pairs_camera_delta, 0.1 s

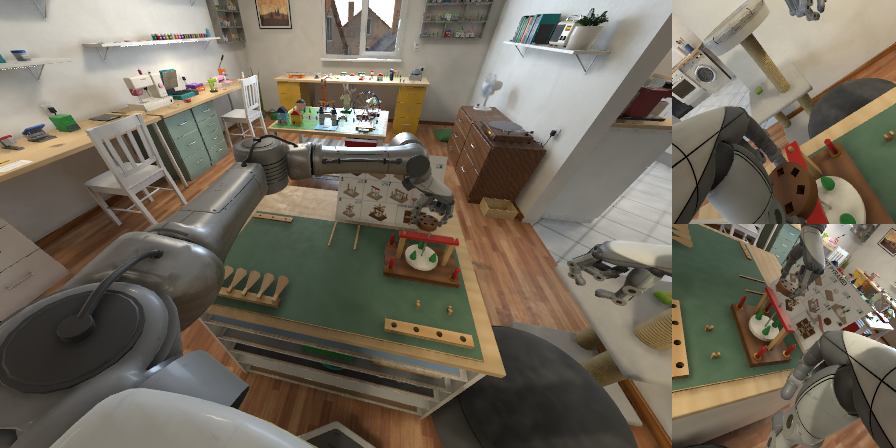R 523 133 462, 0 75 66, -51 -56 65, 6, tips 17 35 123, 18 67 124, 7 47 80, -11 44 71. L 279 -7 667, 0 75 66, -99 -9 11, 36, tips 12 -12 134, 17 -80 135, 7 -49 68, -11 -46 60. Base. Camera 647, 0 -75 -66

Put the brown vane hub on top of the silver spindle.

R: position x=+0 y=+0 z=+0 rotation rx=+0.0 ry=-0.1 rz=+0.0 grip=-1 thumb thumb_x=+0 thumb_y=+1 thumb_z=+0 index index_x=+0 index_y=-1 index_z=+0 middle middle_x=+0 middle_y=+0 middle_z=+0 ring ring_x=+0 ring_y=+0 ring_z=+0 | L: position x=+19 y=+12 z=+6 rotation rx=+0.6 ry=+0.7 rz=+0.1 grip=-15 thumb thumb_x=+1 thumb_y=-17 thumb_z=-2 index index_x=+2 index_y=+18 index_z=-4 middle middle_x=+0 middle_y=+0 middle_z=+0 ring ring_x=+0 ring_y=+0 ring_z=+0 | base forward=+0 left=+0 turn_left=+0.0
